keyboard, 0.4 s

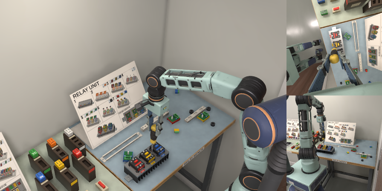R 88 1113 1072, 2 100 1, -73 1 69, 31. Base. Camera 1382, 2 65 76, 100 -4 0

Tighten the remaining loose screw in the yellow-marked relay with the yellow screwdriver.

> a1 s3 e45 x9
